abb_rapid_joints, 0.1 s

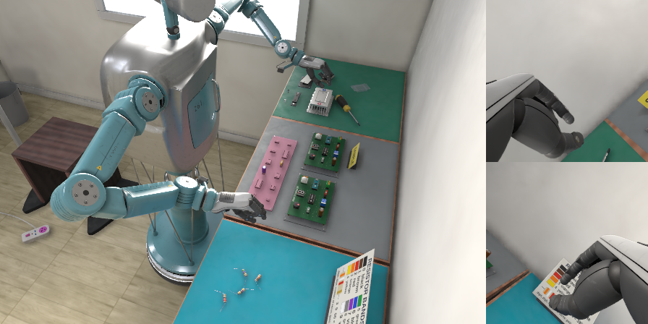R joints 33 88 -72 138 -41 -47 113, 421 -299 149, 59 10 -80, 79 13 60, 10, tips 15 30 125, 16 65 125, 6 43 74. L joints 62 93 -91 116 -57 -22 139, 481 410 162, 59 -11 -80, -78 14 -60, 7, tips 15 -31 124, 15 -63 125, 6 -44 74. Torso joints 331. Base. Camera 594 -904 1020, -23 66 -72, 94 33 0
T_ROB_R: MoveAbsJ [33.1,88.2,-72.4,137.7,-41.5,-46.6,112.9], vmax, fine, tool0;
T_ROB_R: g_MoveTo 9.6;
T_ROB_R: Set_thumb [15.1,29.5,124.6];
T_ROB_R: Set_index [15.5,64.9,125.4];
T_ROB_R: Set_middle [6.4,43.3,73.7];
T_ROB_L: MoveAbsJ [62.5,93.3,-91.3,116.4,-56.8,-22.4,138.6], vmax, fine, tool0;
T_ROB_L: g_MoveTo 7.3;
T_ROB_L: Set_thumb [14.7,-30.9,123.8];
T_ROB_L: Set_index [15.3,-62.6,125.1];
T_ROB_L: Set_middle [6.4,-43.8,74.0];
Set_torso [331.0];
Set_base [0.0,0.0,0.0];

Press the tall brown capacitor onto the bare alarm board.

T_ROB_R: MoveAbsJ [32.8,88.6,-72.6,137.6,-43.0,-46.6,113.8], vmax, fine, tool0;
T_ROB_R: g_MoveTo 9.8;
T_ROB_R: Set_thumb [15.4,29.8,123.8];
T_ROB_R: Set_index [15.4,65.2,125.1];
T_ROB_R: Set_middle [6.3,43.3,73.4];
T_ROB_L: MoveAbsJ [62.5,93.3,-91.3,116.4,-56.7,-22.4,138.5], vmax, fine, tool0;
T_ROB_L: g_MoveTo 7.5;
T_ROB_L: Set_thumb [15.0,-31.7,124.0];
T_ROB_L: Set_index [14.9,-62.8,124.9];
T_ROB_L: Set_middle [6.1,-44.0,74.4];
